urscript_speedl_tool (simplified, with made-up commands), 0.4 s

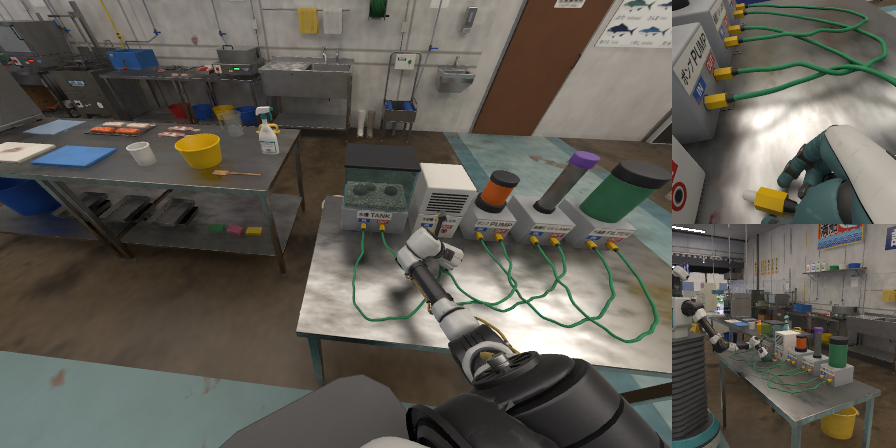R 411 643 525, 25 74 63, 88 11 -47, 17, tips 15 24 125, 15 68 126, 6 43 74, -10 40 66, -22 39 59. Base. Head -24 42. Camera 659, 1 69 72, 100 -1 0

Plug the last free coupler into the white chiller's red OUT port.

speedl(in_tool([0.000, 0.000, 0.000, 0.00, 0.00, 0.00]), a=5)
rq_move(236)
set_thumb([0.000, 0.017, 0.000])
set_index([0.002, -0.017, 0.000])
set_middle([0.000, 0.000, 0.000])
set_ring([0.000, 0.000, 0.000])
set_little([0.000, 0.000, 0.000])
set_base([0.000, 0.000, 0.000])
set_head([0.00, 0.00])
